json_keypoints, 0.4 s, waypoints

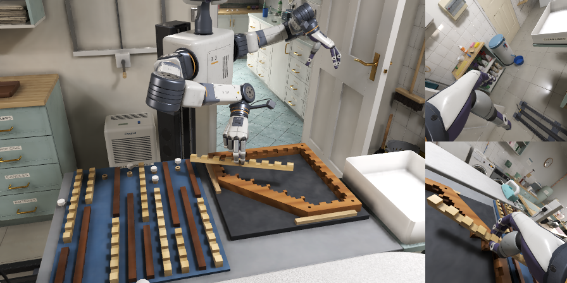R 430 -311 103, 13 -18 -97, 38 -90 22, 13, tips 15 34 123, 24 62 125, 6 61 124, -10 42 56, -22 42 51. L 451 299 279, 0 0 -100, -96 -30 0, 96, tips 15 12 123, 21 -106 124, 4 -106 125, -13 -107 122, -28 -104 102. Base. Camera 921 -1163 700, -51 72 -48, 81 58 1
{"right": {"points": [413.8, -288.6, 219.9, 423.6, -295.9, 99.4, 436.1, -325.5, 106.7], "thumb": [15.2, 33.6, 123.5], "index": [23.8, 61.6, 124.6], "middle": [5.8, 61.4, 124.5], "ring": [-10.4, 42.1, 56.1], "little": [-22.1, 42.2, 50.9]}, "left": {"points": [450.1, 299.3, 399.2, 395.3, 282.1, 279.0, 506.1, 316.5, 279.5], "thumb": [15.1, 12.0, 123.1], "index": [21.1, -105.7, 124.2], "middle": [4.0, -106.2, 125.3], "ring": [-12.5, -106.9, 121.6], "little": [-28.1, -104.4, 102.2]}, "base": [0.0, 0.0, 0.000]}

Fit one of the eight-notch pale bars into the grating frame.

{"right": {"points": [405.9, -163.6, 214.8, 426.0, -177.9, 97.0, 439.1, -192.1, 102.7], "thumb": [17.0, 50.0, 117.5], "index": [22.6, 53.9, 122.1], "middle": [5.6, 53.2, 121.2], "ring": [-10.6, 42.3, 55.9], "little": [-21.7, 42.2, 50.7]}, "left": {"points": [449.9, 299.9, 398.9, 395.1, 282.6, 278.6, 505.9, 316.9, 279.1]}, "base": [-0.2, -0.2, 0.000]}
